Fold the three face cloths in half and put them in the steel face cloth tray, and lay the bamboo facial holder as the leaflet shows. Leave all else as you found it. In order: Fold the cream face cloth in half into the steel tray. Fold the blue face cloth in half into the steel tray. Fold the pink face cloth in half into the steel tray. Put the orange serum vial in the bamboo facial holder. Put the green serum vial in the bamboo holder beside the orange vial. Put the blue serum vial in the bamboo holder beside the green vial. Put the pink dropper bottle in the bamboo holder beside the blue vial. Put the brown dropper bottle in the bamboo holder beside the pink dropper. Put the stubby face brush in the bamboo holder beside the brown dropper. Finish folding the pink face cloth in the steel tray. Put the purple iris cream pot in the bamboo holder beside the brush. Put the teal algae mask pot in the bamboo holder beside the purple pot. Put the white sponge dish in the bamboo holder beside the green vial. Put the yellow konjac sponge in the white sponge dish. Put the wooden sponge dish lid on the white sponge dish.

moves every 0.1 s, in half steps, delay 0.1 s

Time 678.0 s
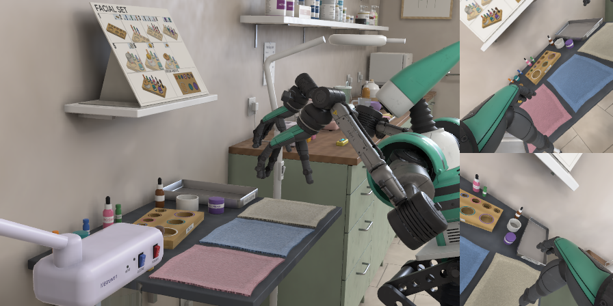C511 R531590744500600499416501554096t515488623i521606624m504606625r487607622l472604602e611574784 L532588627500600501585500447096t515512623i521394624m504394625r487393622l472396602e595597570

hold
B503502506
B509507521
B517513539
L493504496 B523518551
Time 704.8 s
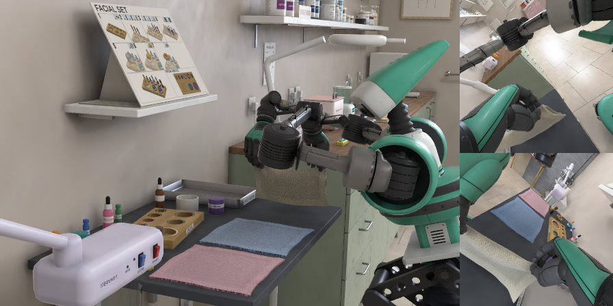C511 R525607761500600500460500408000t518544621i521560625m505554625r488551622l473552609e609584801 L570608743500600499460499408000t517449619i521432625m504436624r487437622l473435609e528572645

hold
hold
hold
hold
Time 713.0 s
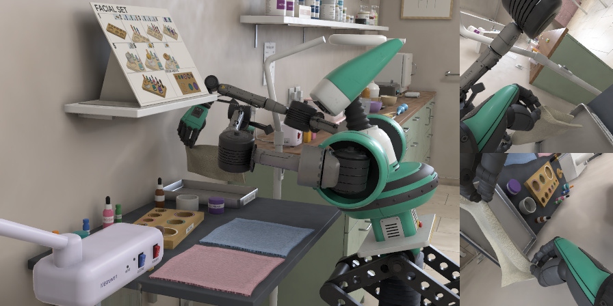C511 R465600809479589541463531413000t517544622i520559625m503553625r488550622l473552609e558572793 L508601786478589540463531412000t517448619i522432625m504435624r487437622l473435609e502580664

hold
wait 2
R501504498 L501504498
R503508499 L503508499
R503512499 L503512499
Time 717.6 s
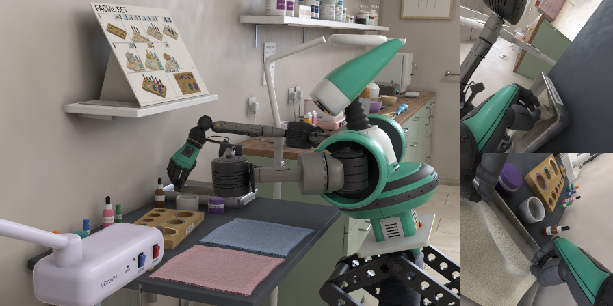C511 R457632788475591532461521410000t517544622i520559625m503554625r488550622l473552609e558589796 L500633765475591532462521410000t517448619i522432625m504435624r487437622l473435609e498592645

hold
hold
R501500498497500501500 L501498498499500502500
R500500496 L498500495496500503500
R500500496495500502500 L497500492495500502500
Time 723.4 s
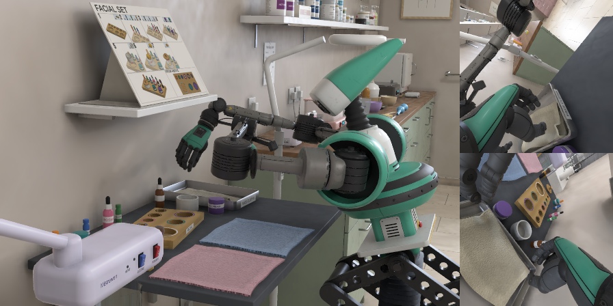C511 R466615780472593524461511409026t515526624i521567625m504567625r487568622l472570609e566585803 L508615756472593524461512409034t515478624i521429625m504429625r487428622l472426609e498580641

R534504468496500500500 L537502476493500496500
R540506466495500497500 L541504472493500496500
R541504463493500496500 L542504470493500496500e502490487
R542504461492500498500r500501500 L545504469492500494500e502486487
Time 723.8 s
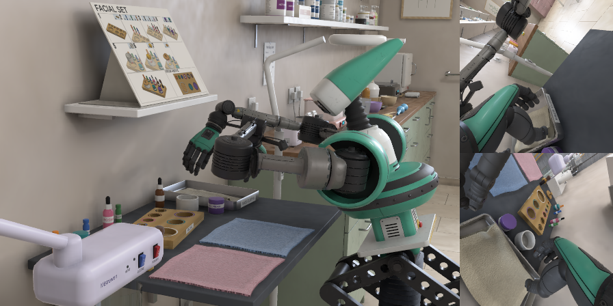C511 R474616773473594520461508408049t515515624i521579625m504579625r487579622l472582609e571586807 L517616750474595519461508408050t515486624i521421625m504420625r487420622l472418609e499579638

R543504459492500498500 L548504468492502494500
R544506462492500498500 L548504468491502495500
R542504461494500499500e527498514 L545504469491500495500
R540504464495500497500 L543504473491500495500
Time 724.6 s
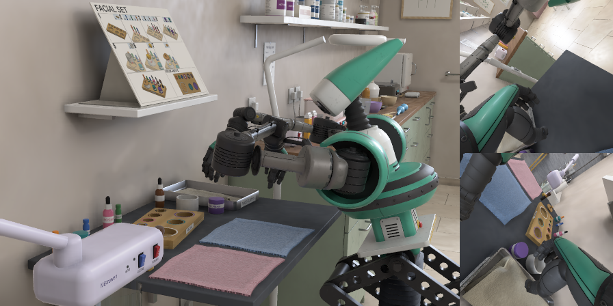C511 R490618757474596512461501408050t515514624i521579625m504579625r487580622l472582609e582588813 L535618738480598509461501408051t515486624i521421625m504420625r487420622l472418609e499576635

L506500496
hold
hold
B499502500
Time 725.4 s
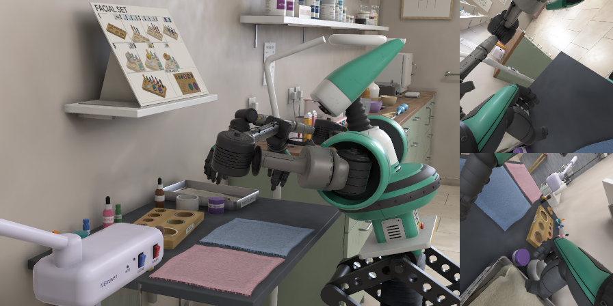C511 R492618751475596510461500408050t515514624i521579625m504579625r487580622l472582609e583588809 L536618732481598508461499408051t515486624i521421625m504420625r487420622l472418609e500576631

L501496494 B479543500
B477547500
B476549500
B475550501
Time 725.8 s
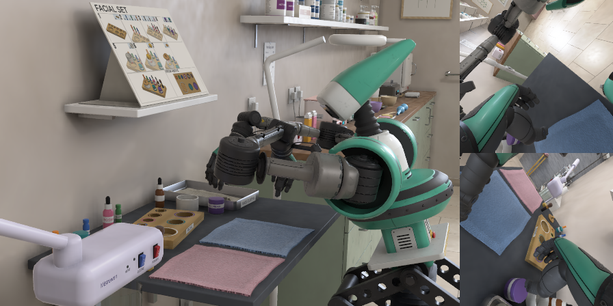C511 R493618733475596510461500408050t515514624i521579625m504579625r487580622l472582609e584588790 L538618714480598508461500408051t515486624i521421625m504420625r487420622l472418609e501575611

B475550500
B477547500
B480542500
B483535501
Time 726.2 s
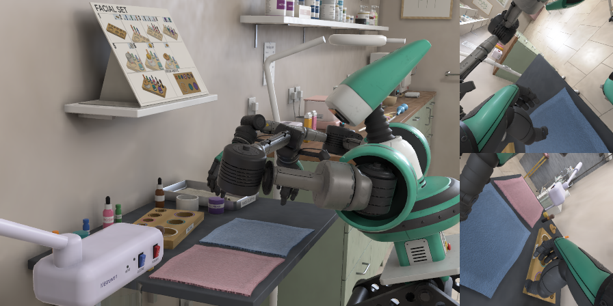C511 R496618706475596511461500408050t515514624i521579625m504579625r487580622l472582609e586588766 L540618687480598508461500408051t515486624i521421625m504420625r487420622l472418609e503575588

B486527500
B491518500
B496508500
hold
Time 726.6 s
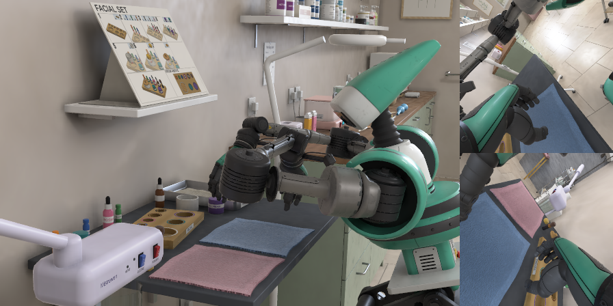C511 R497617695475596511461500408050t515514624i521579625m504579625r487580622l472582609e587588753 L541618675480598509461500408051t515486624i521421625m504420625r487420622l472418609e505576574

hold
hold
hold
hold
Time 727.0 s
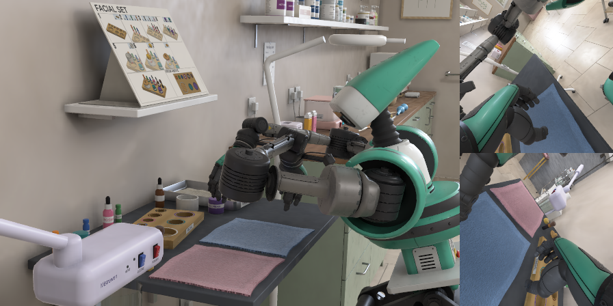C511 R496618696475596510461500408050t515514624i521579625m504579625r487580622l472582609e587588753 L541618676480598508461500408051t515486624i521421625m504420625r487420622l472418609e505576574

hold
hold
hold
hold
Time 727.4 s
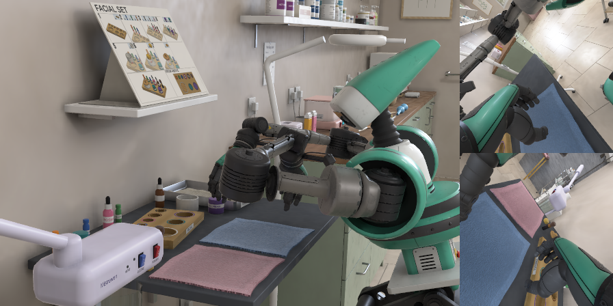C511 R497618695475596510461500408050t515514624i521579625m504579625r487580622l472582609e587588752 L541618676480598508461500408051t515486624i521421625m504420625r487420622l472418609e505576574

R500506500499500497500 L501508498499500497500
R500516500496500494500 L500516500498500495500
R498524499496500489500 L500524500497500492500
R497526501495500488500 L500526500496500491500
R497528501495500488500 L501530498496500491500
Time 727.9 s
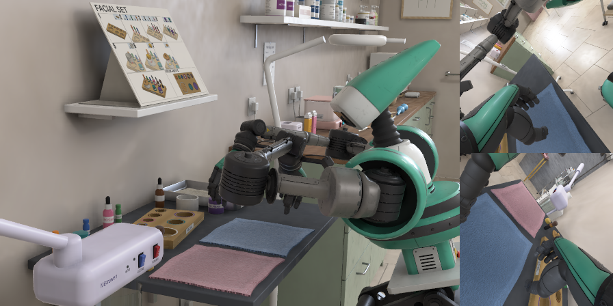C511 R497621695479597509461500408050t515514624i521579625m504579625r487580622l472582609e586590752 L541621676484598507461500408051t515486624i521421625m504420625r487420622l472418609e504578574

R497532501496502487500 L503532499496500489500
R498532499494500486500 L502532501496500489500
R498532499494500486500 L500532500495500488500
R497530501496500487500 L500530500496502491500
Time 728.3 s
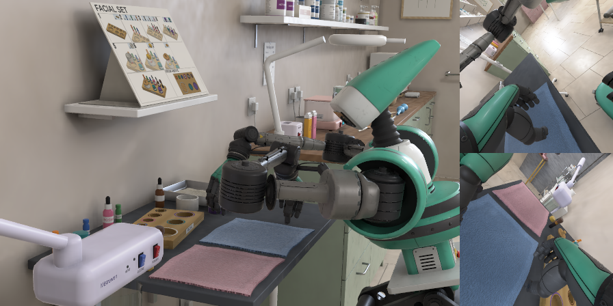C511 R496628695489599505461500408050t515514624i521579625m504579625r487580622l472582609e584592751 L542628676491600504461500408051t515486624i521421625m504420625r487420622l472418609e504582574

R497528501495500488500 L503528499496502491500
R499524502496500491500 L503524499497500492500
R499520502497502492500 L500520500496500494500
R500510500498502495500 L500512500
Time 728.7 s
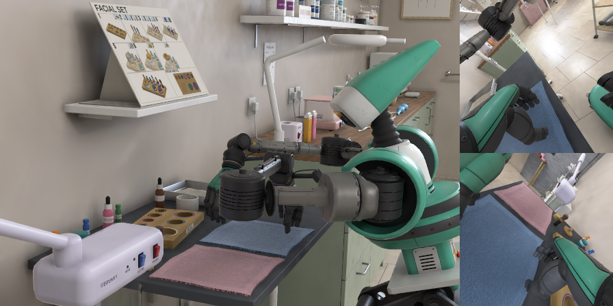C511 R496634695498600501461500408050t515514624i521579625m504579625r487580622l472582609e581594749 L542634676498600501460500408051t515486624i521421625m504420625r487420622l472418609e504587574

L501504498501500498500e501496498
hold
L500498500
R500500500
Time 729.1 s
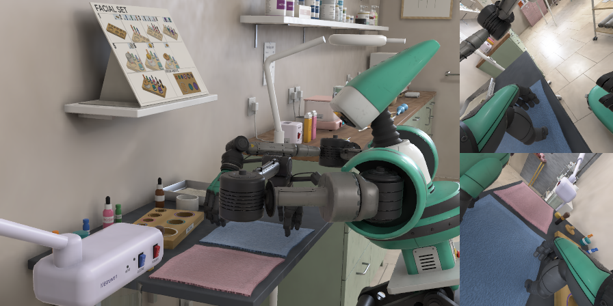C511 R496635695500600500460500408050t515514624i521579625m504579625r487580622l472582609e581595749 L542635676500600500460500408051t515486624i521421625m504420625r487420622l472418609e504587574

hold
R500502500
R501504498 L503504499
R501510498 L503510499
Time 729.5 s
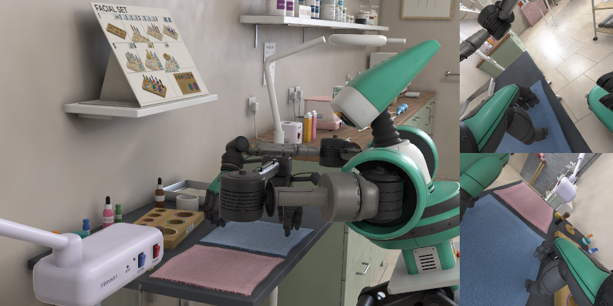C511 R496636695500600500460500408050t515514624i521579625m504579625r487580622l472582609e581595749 L542635676500600501461500408051t515486624i521421625m504420625r487420622l472418609e504587574

R503512499 L503512499498500499500
R503512499500498500500 L501512498
R502510501 L501510498
R503508499 L501506498
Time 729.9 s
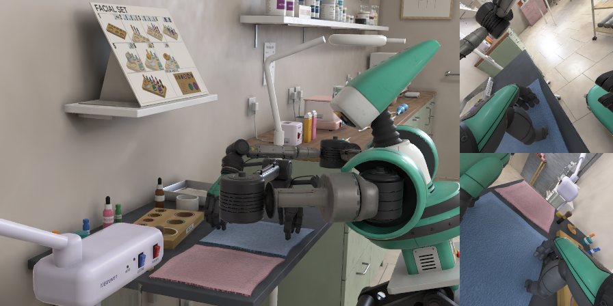C511 R496638695500600500461500408050t515514624i521579625m504579625r487580622l472582609e581596749 L542638675501600500461500408051t515486624i521421625m504420625r487420622l472418609e504588575

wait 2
R500500500
hold
L500502500
R500502500
R500504500 L500504500
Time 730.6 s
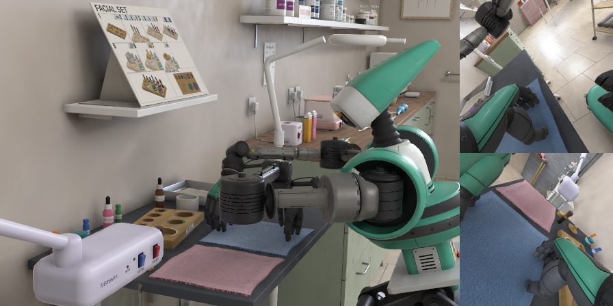C511 R497639695500600500461500408050t515514624i521579625m504579625r487580622l472582609e581596749 L542639675500600500461500408051t515486624i521421625m504420625r487420622l472418609e504588574

R500506500 L502504501
R500506500 L502506501
R500506500 L501506498
R500506500 L501506498
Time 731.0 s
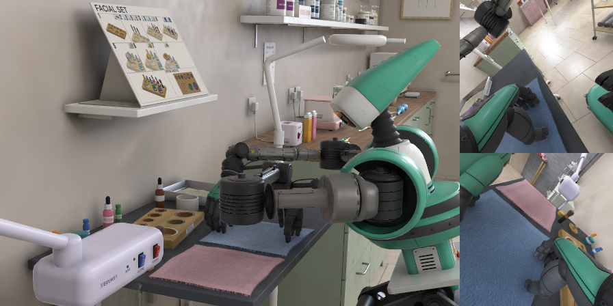C511 R496640695500600500461500408050t515514624i521579625m504579625r487580622l472582609e581597749 L542640675500600500461500408051t515486624i521421625m504420625r487420622l472418609e504589575

L500506500
L500506500
R500506500 L500506500499500502500
hold
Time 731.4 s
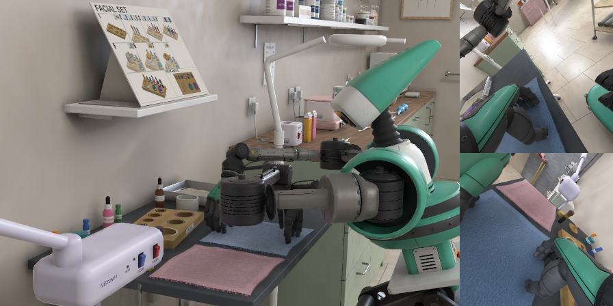C511 R496640695500600500461500408050t515514624i521579625m504579625r487580622l472582609e581597749 L543641675500600500461500408051t515486624i521421625m504421625r487420622l472418609e504589574

Lt500499500
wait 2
Rt500505500i500495500m500496500r500495500l500495500 Lt500494500i500505500m500505500r500505500l500504500
L498504499t500495500
R502504501m500495500r500495500l500496500 Lt500495500r500505500l500504500
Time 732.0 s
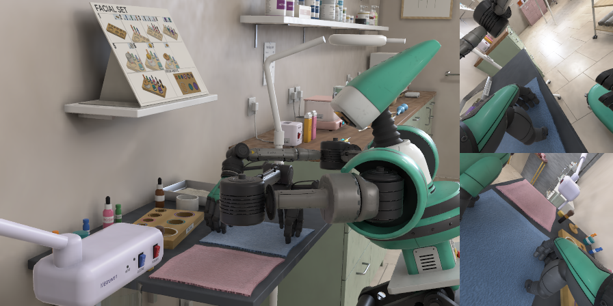C511 R496641695500600500461500408050t515514624i521579625m504579625r487579622l472581609e581597748 L543641675500600500461500408049t515485624i521421625m504421625r487421622l472419609e504589575

Rt500505500i500495500m500495500r500495500l500495500 Lt500496500i500505500m500505500r500505500l500504500
Rt501505500m500495500r500494500 Lt500496500m500505500r500505500l500504500
Rt501505500i500495500m500495500r500494500l500495500 L499506497t500495500m500506500r500505500l500504500
Rt501505500i500495500m500495500r500494500l500495500 Lt500495500i500505500m500506500r500505500l500504500
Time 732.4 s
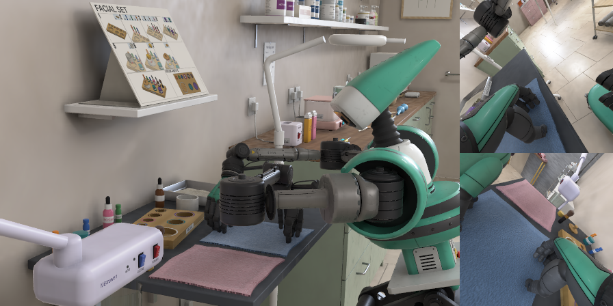C511 R497640695500600500461500408044t514516624i521576626m504574625r487571622l473574609e581597749 L543641676500600500460500408044t515482624i521423625m504424626r487429622l472425609e504589575

R499506502t501506500i500494500m500495500r500494500l500495500 Lt500495500i500505500m500503500r500505500l500505500
Ri500494500m500495500r500494500l500495500 Lt500495500i500506500m500501499r500505500l500505500
Rt500506500i500493500m500494500r500494500l500495500 Lt500494500i500506500r500505500l500505500
Rt500507499i500492499m500494499r500494500l500495500 L499504497t500494499i500504499r500505500l500506500
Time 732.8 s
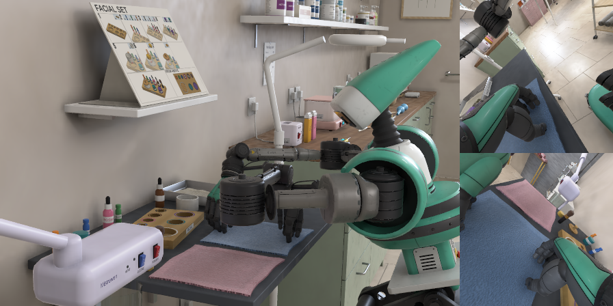C511 R496640695499600500461500408040t515518625i521575626m504571626r487565622l473569609e581597749 L543641676500600501461501408039t515479625i521425626m504425626r487434622l472430609e504589575

R501506503t500508499i500497499m500493499r500494500l500495500 L499506497t500493500i500502500m500501500r500505500l500506500
Rm500494499r500494500l500495500 Lt501494500r500505500l500506500
Rt500506500m500494500r500494500l500495500 Lt501494500i500502500r500505500l500506500
Rt500506500m500494500r500494500l500494500 Lt501493499r500505500l500506500
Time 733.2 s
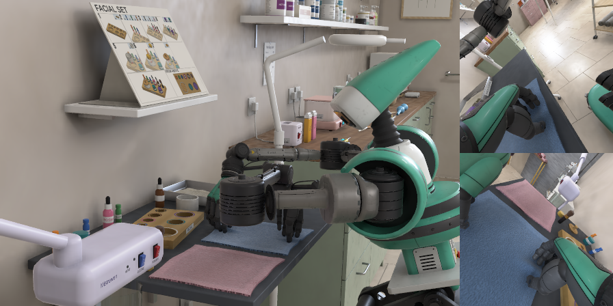C511 R496640695500600500461500408030t515523624i521572626m504565626r487556622l473561609e581597749 L543641675500600500461500408034t514474625i521425626m504425626r487441622l472438610e504589574

Rt500506500m500499499r500494499l500494500 L498504499t500492499r500506500l500506500
Rt500508500r500494499l500494500 Lr500506500l501506500
Rt500508500m500499499l500494500 L498506499t500494500r500506500l501506500
Rt500509499m500499500l500495500 Lt501495500r500505500l500505500
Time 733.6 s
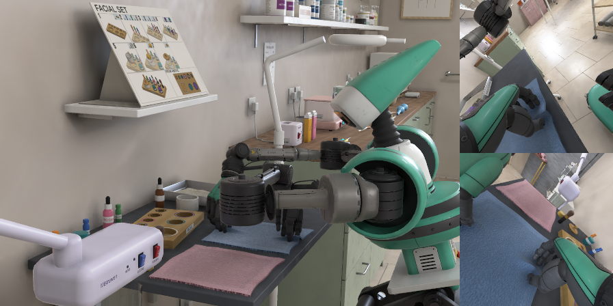C511 R496640695499600500461500408027t515526625i521571625m504565626r487549622l472555609e581597749 L543640675500600500461500408029t515469625i521425626m504424626r487447622l472445610e504589574

Rt501511497i500496499m500497499r500515500l499506500 Lt501494500
Rt502523493i500489498m500493498r500515500l500513500 Lt501493499
Rt504532487i500483496m500490497 Lt501492499
Rt503527487i500484496m500491497 Lt500492499
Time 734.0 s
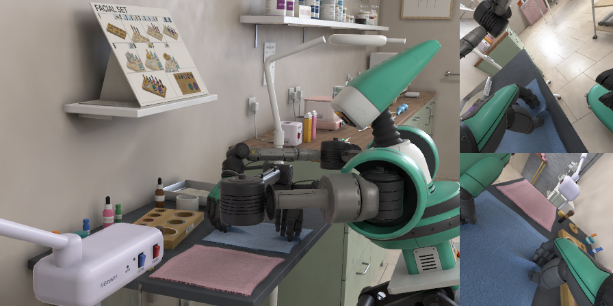C511 R497641695500600500461500408013t515538623i521568625m504564625r487558621l472557610e581597749 L543641675500600500460500408025t515465625i521425626m504425626r487452623l472451610e504589574

Rt502518490i500488496m500491497r500499500l500500499 L501504498t501493499
R499504502 Lt501492499
R499506502t502518491i499487496
Rr500499500l500499500 L498506499t501493499
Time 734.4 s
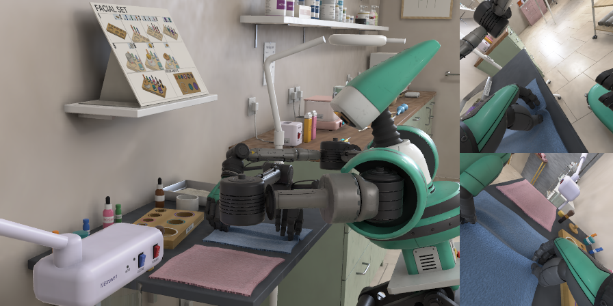C511 R496641695500600500461500408000t517547620i521564624m504560624r487560621l472562609e581597749 L543640675500600500461500408020t514460625i521425626m504425626r487452623l472451610e504589574

Rm501492497r500499500 Lt501493498i500505499m500502499r500491500l499494500
Rr500498500 Lt502483493i499511498m500506499r501480499l501479500
Rt502519490i499486496l500499500 Lt504473486i499518496m500509498
Lt504475485i499518496m500509498l501487499
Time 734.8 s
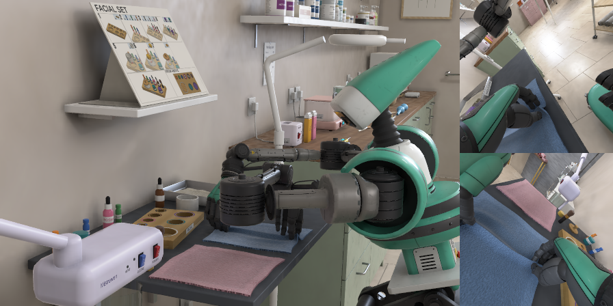C511 R497641695500600500461500408000t517548620i521564624m504560624r487559621l472561609e581597749 L543641675500600500460500408013t515454624i521426626m504426625r487447622l471447610e504589575

Li500516496r500497500l500497499
Rm500491497 Lt504482489
Rr500499500l500499500 L501506498r500501500
Ri500486495 L501506498t503483490
Rt502520489 L501506498498500499500
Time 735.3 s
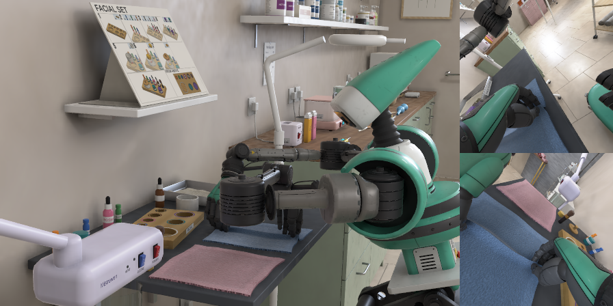C511 R497641695500600500461500408000t517547621i520563625m504559625r487558621l473560609e581597749 L542641675500600500461500408000t516443619i521429625m504431624r488432622l472431609e504589574

hold
Ri499486495
hold
hold
L501504498
hold
L501506498
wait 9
R501498503 L501500498
R501492503 L500492500
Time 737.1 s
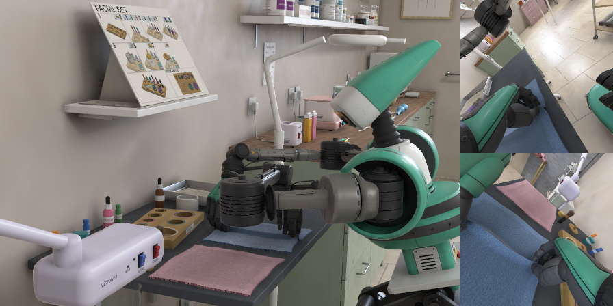C511 R497641695500600500461500408000t517547621i521563625m503559625r487557621l473559609e581597749 L542641675500600500461500408000t516443619i521429625m504431624r488433622l472431609e504590574

R502486501 L500486500
R503480499 L500480500
R503476499 L500478500i499516495
R502476501 L500478500
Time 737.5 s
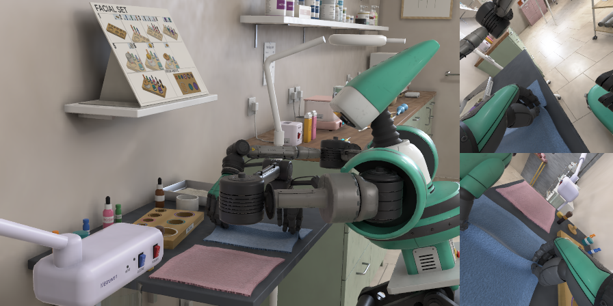C511 R497638695500600500461500408000t517547621i520563625m503559625r487557621l473559609e581596749 L542638675500600500461500408000t516443619i522430625m504431624r488433622l472431609e504589574

R501476503 L500476500499500502500
R503474504501500503500 L500474500501500503500
R503474504 L500472500
R504474504 L500472500
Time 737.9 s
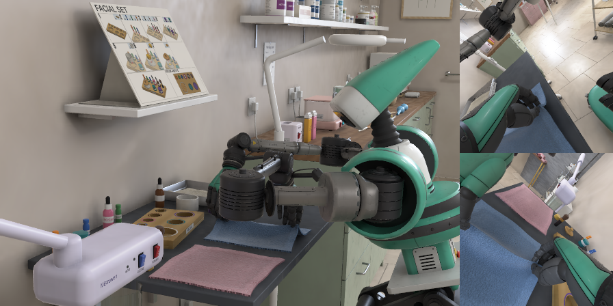C511 R497632696499600501461500408000t517547621i520563625m503559625r487557621l473559609e582594749 L542632675499600500461499408000t515443619i522430625m504431624r488433622l472431609e504586575

R502472505502502501500 L500470500501500503500
R502470505 L500470500
R504468504501500503500 L501470498
R504468504 L501468498e502480501
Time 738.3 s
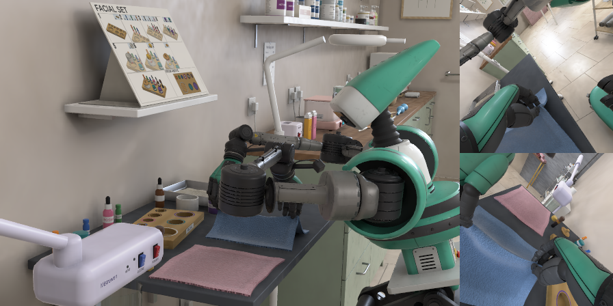C511 R498626697498600501460500408000t517547621i520563625m503559625r487557621l473559609e582592750 L542626675497600500461499408000t515443619i522430625m504431624r488433622l472431609e504584575

R504468506501500503500 L502468501501500503500
R502468505 L502468501
R504468504 L500468500501500503500
R504466504502500501500 L500466500
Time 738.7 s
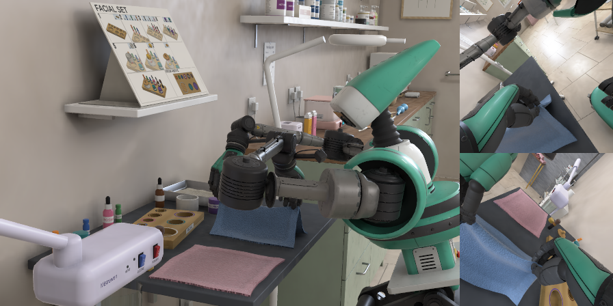C511 R498619698496600502461500408000t517547621i520563625m503559625r487557621l473559609e583590750 L542619675496600501461499408000t515443619i522430625m504431624r488433622l472431609e504580575

R504466506503500504500 L502466501501500503500
R503468508 L502466501
R504470511503500504500 L501470503503500504500
R503472513503502504500 L501472507504502504500
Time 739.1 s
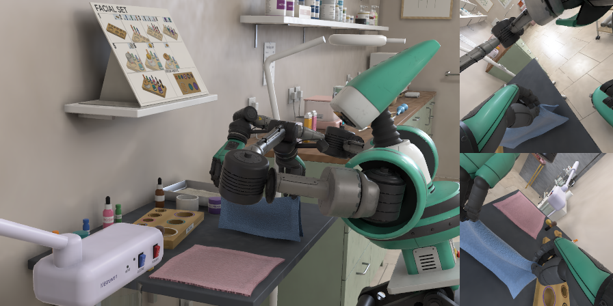C511 R499612700494600503461501408000t517547621i520563625m503559625r487557621l473559609e583587750 L542612676494600502461499408000t515443619i522430625m504431624r488433622l472431609e504577576

R503474517504502506500 L503476513505502507500
R505478521505500507500 L503478517505500507500
R506480523507500508500 L503482521507500508500e503480515
R503482524509500509500 L502484523507502508500
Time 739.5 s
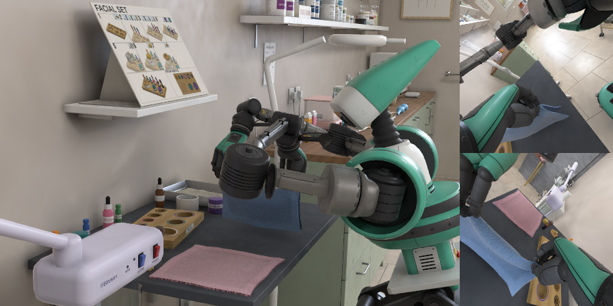C511 R500607704490599506460502408000t517547621i520563625m503559625r487557621l473559609e585585751 L542607679489599506460501408000t515443619i522430625m504431624r488433622l472431609e505574578

R503484526509502509500 L502484523507502508500
R503484524507502508500 L504484522507500508500
R503484524507500508500 L504486522509500509500
R504484522507500508500 L503486521509500509500
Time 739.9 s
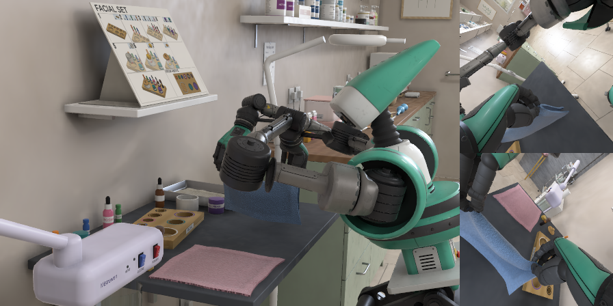C511 R500604709484598512459504409000t517547621i520563625m503559625r487557621l473559609e588584753 L542604684483598511459503409000t515443619i522430625m504431624r488433622l472431609e505571581

R505486521508502506500 L503486521507502508500
R503486520508502506500 L503488520506502505500
R503488521505500507500 L502488519506500505500m500505498
R503488520505500507500 L501488516505500507500
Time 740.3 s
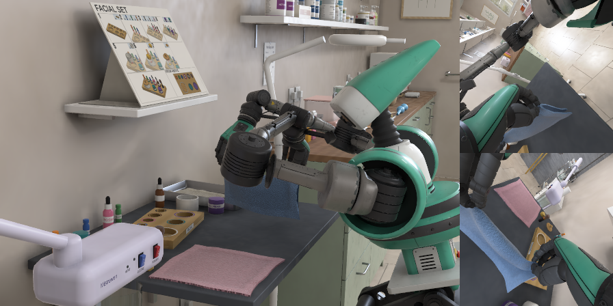C511 R500601714479596518458507410000t516547621i520563625m503559625r487557621l473559609e591583754 L543602689478596516458506409000t515443619i522430625m504431624r488433622l472431609e506569584

R503490517506500505500 L503490517505500507500
R503490515504500504500 L503492515506500505500
R502490514504500504500 L503492513506500505500
R503492513504500504500 L501492512504502504500
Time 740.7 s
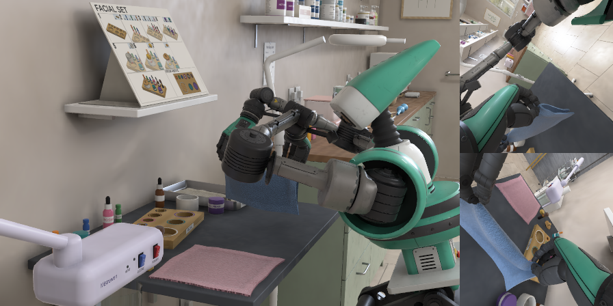C511 R501599718475594521458508410000t516547621i520563625m503559625r487557621l473559609e593583755 L543600692474594520458508410000t515443619i522430625m504431624r488433622l472431609e506568587

R501494507 L501494507
hold
hold
hold
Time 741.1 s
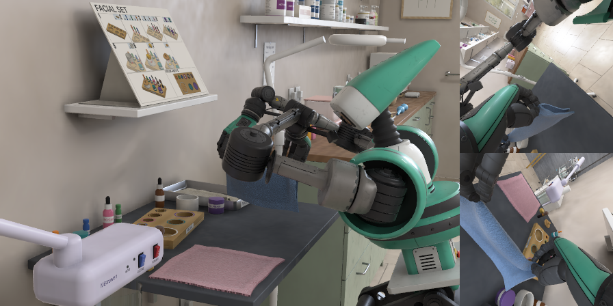C511 R501598720473594522458509410000t516547621i520563625m503559625r487557621l473559609e594582755 L543599694473594521457508410000t515443619i522430625m504431624r488433622l472431609e506567588

hold
hold
hold
hold
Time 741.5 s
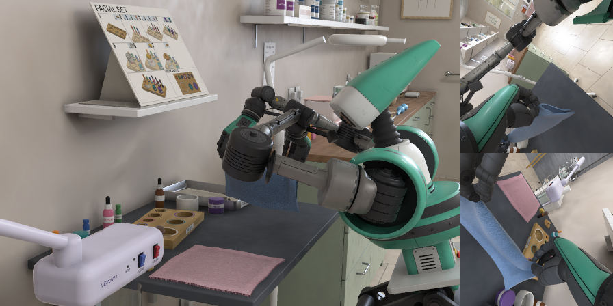C511 R501598720473594522458509410000t516547621i520563625m503559625r487557621l473559609e594582755 L543599694473594521457508410000t515443619i522430625m504431624r488433622l472431609e506567588

hold
hold
hold
hold
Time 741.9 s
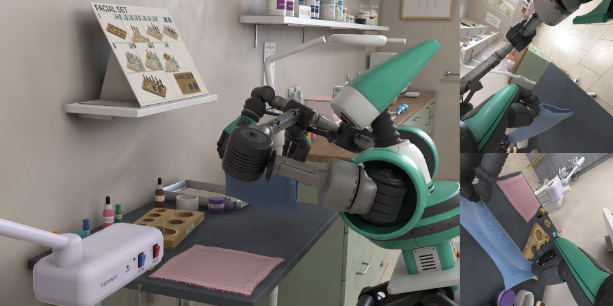C511 R501598719473594522458509410000t516547621i520563625m503559625r487557621l473559609e594582755 L543599694473594521457508410000t515443619i522430625m504431624r488433622l472431609e506567588

hold
B501498500
B505491500
B512480500
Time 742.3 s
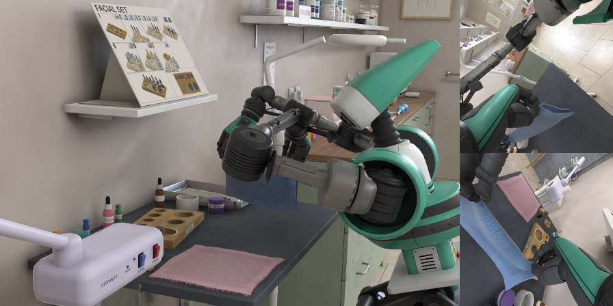C511 R501598720473594522458509410000t516547621i520563625m503559625r487557621l473559609e594582755 L543599694473594522457508410000t515443619i522430625m504431624r488433622l472431609e506567588

B519468500
B525457500
B529450500
B531447500
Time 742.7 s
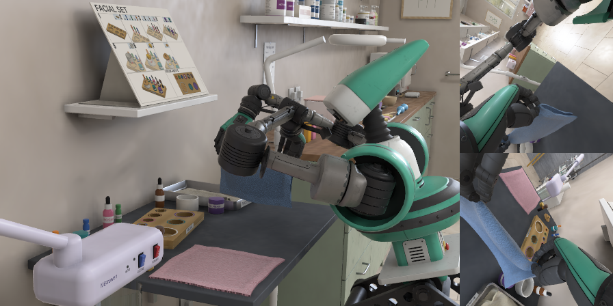C511 R498598737473594522458509410000t516547621i520563625m503559625r487557621l473559609e592582769 L540599711473594522457508410000t515443619i522430625m504431624r488433622l472431609e504567602

B531446500
B530448500
B527454500
B522462499
